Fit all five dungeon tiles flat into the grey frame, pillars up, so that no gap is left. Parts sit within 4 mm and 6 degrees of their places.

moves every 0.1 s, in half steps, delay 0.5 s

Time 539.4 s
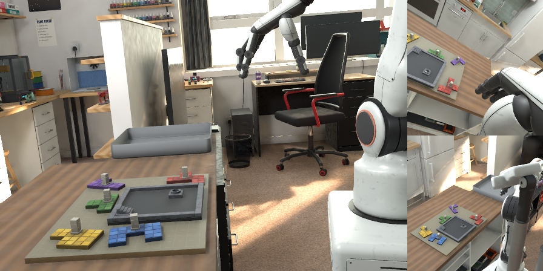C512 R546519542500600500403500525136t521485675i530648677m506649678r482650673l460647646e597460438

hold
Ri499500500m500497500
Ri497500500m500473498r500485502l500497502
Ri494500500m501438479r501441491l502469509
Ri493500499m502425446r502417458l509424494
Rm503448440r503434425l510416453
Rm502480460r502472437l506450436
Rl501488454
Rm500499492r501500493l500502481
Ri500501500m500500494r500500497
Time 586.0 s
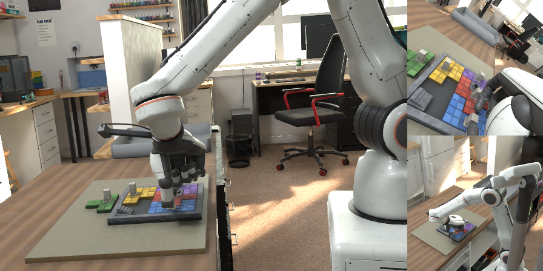C512 R477583478499600507512493599018t524537654i526593656m509561601r486558589l470554579e561463455

R399508562496490501500
R400510559496490501500
R411512554497490503500l500501501
R431510544499492502500
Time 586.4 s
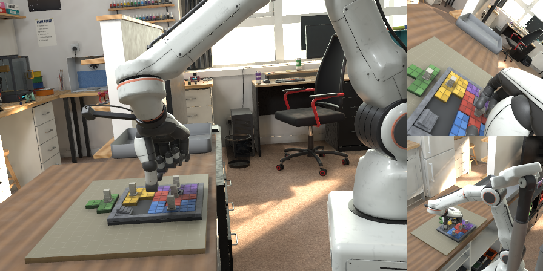C512 R466576484500600504509496600021t524537654i524596656m509562605r486558592l470554582e560463457

R452506530
R469502517499498504500
R488500508499498504500
hold
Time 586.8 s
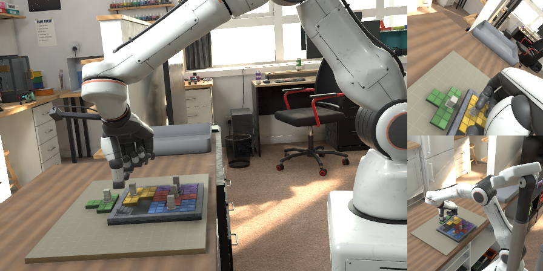C512 R442578497501600500500500600020t524537654i524596656m509562605r486558594l470555584e542473462

hold
hold
R502508499t501505500i501495500
R502520499
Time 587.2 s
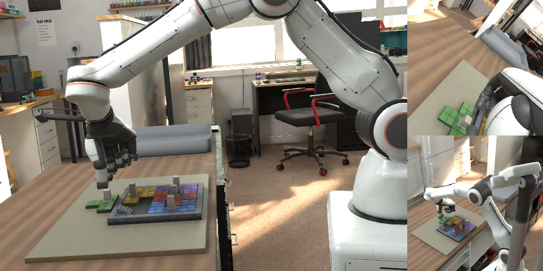C512 R435579502500600500498500600020t524537654i524596656m509562605r486558594l470556585e536477464

R502532499i501495500
R502534499i500495500
R502526499t500501500i500495500
R502516501t500502500i500495500
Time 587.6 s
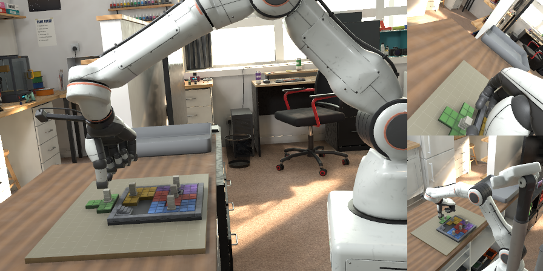C512 R435580502500600500498500600020t524537654i524596656m509562605r486558594l470556585e537477464

Rt500503500i501495500
R502502501t500504500i501495500
Rt500504500i501495500
Rt500504500i500495500
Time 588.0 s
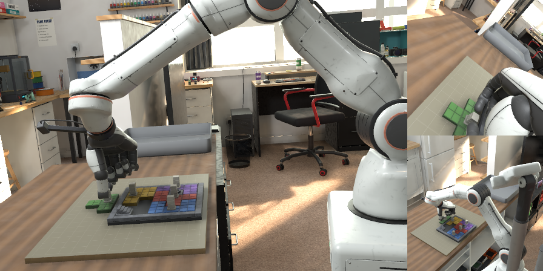C512 R435587502500600500498500600012t525542654i525589657m509562605r486558594l470556585e534479464

Rt500504500i500495500
Rt500500499i500499499
Rt500504497i501494496m500500498r500500498l500500498
Rt501510495i502489494m500500495r500500496l501500496
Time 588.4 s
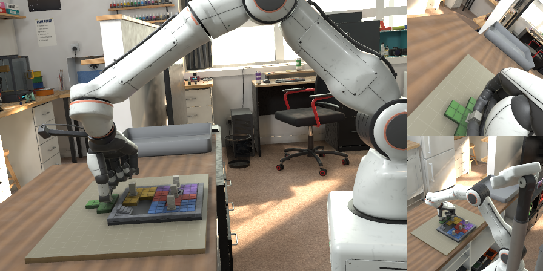C512 R435588502500600500498500600005t525546655i526583657m509562605r486558594l470556585e534479464

Rt502514494i503487493r500500496l501501496
Rm500500495r500500496l501501496
Rt501515494i502486493m500500496r499500496l502499497
Rl502498498
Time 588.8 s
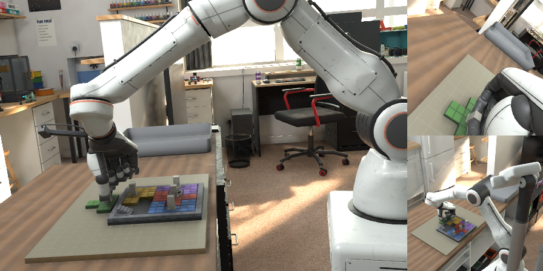C512 R435588502500600500498500600002t524547655i526581657m509562605r486558594l470556585e534479464

Rt502514494l501498498
Rr500501500
hold
hold
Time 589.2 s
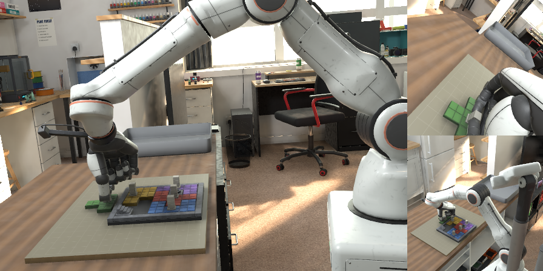C512 R435588502500600500498500600000t524549654i527579656m509562598r486557588l471556579e534479464

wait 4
R502486499
R504472499
R509450495
R522436490500502500500
R543438475502504499500
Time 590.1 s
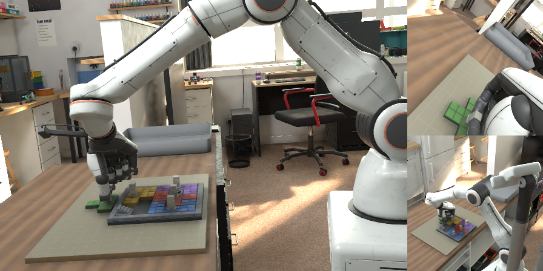C512 R435588502500600500498500600000t524549654i526579657m509562597r486558587l471554577e534479464

R562454464502508499500
R576476453504508499500
R581494450504508499500
R571512457502508499500
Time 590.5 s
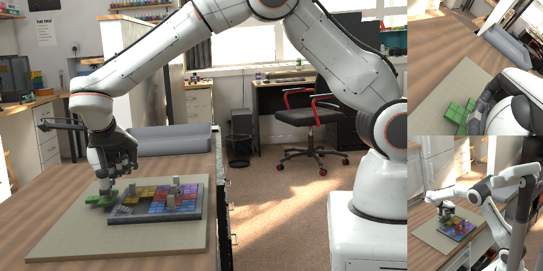C512 R436581501499600500498500600000t524549654i526579657m509562597r486558587l471554577e538475463

R551520469501506498500
R531526483
R513526494
R506522500
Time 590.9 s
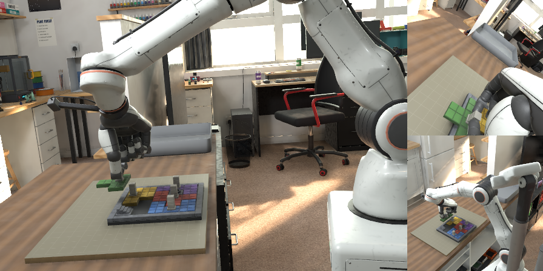C512 R447573494499600502502498600000t524549654i526579657m509562597r486558587l471554577e548469461

R502512501
R502504501
hold
hold
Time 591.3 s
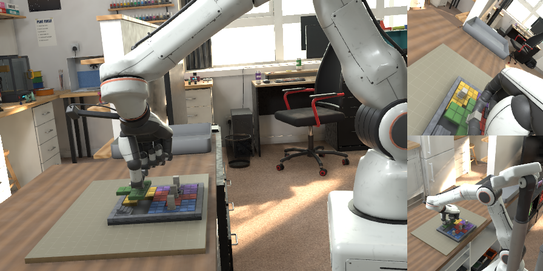C512 R459578487499600504506496600000t524549654i526579657m509562597r486558587l471554577e553466458

R502498499
R500502500499500502500
R500506500499498504500
R502508501
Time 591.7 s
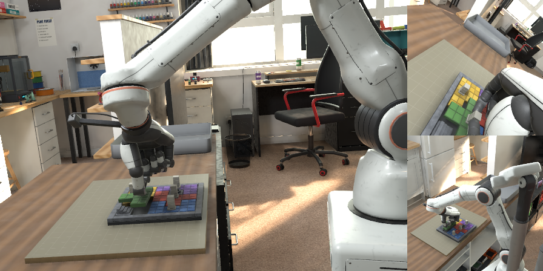C512 R459580487500600503506497600000t524549654i526579657m509562597r486558587l471554577e552467458

R502506501
R501506502
R502506499
R502506499
R502506501
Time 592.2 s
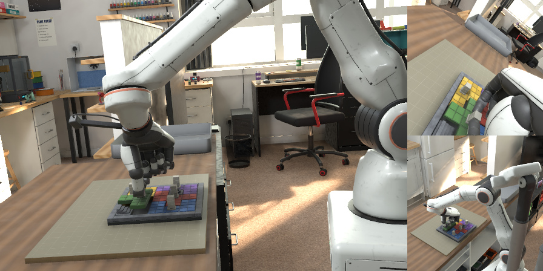C512 R459582487498600503506497600000t524549654i526579657m509562597r486558587l471554577e552467458

R502506501
R502508501
R502508499
R502506499
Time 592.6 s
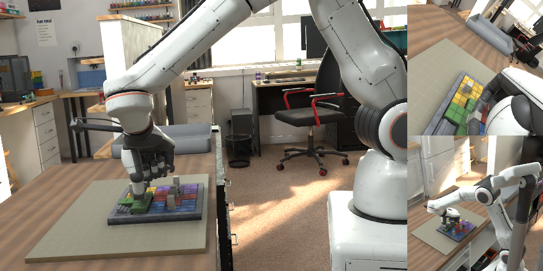C512 R459583487498600503505497600000t524549654i526579657m509562597r486558587l471554577e552467458

R502504499
R502502501
hold
hold
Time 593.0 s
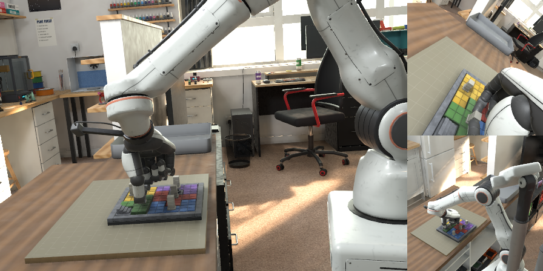C512 R459586487498600503506497600000t524549654i526579657m509562597r486558587l471554577e551467458

hold
R502500501t502511495i502489494l500499500
R502502501t501504498i501496498l500499500
Rt500499500i500501500l500501500
Rt500499500l501501500
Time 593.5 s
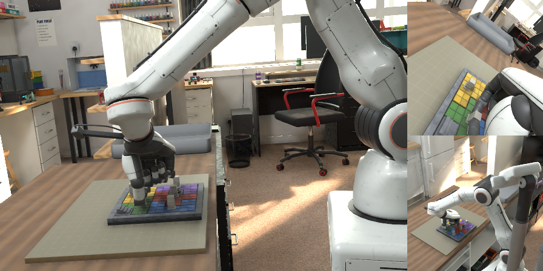C512 R459587487498600503506497600001t524548654i526580657m509562597r486558587l470553577e550468458

R502500499t500498500i500502500
R502496499t500498500i500502500
R502488501t500494501i499507500m500500501r500500501l500500501
R501476502t500489502i498513500m500500503r500500503l500500504
R501456502t499486503i498516500m500501505
R504436499500498500500t495486511i497516507m500500506r500500503l500501504
R514424498500492500500t496491510m500500505r500500503l500501503
R527422494499486498500t498497504i498506506
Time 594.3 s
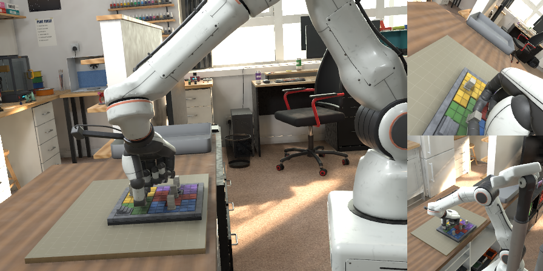C512 R459586487498600503506497600005t524545654i526582657m509562597r486558587l470554577e550468458

R545418489499474498500t501500499r500499502l500501502
R561418487498464499500m500500501
R572424484498458499500
R578432482498456499500l501500500
